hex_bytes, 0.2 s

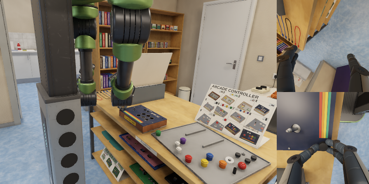R -91 491 1196, -1 100 -1, -74 -2 -67, 15, tips 0 -17 145, 12 15 146, -12 15 146. L -425 425 1326, -17 83 52, -50 39 -78, 126, tips 0 75 145, 12 -74 147, -12 -74 147. Base. Camera 1366, 1 29 96, 100 -4 0

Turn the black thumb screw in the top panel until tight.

8098058037FA7F8D7CFF3800800800800800800800800800800800800800800800000800800800800800800800800800800800800
